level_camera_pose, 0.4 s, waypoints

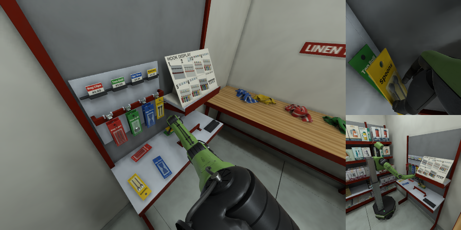R 19 653 703, 47 80 39, -64 0 77, 25, tips 15 18 124, 15 73 126, 7 44 63, -10 42 56. Base. Head -44 38. Camera 732, 0 62 79, 100 0 0
R505663426547580539436500577025t500500500i500500500m500500500r500500500 B500500500 E500500

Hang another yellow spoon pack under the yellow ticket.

R505655412532591526464486592011t501510499i502489498
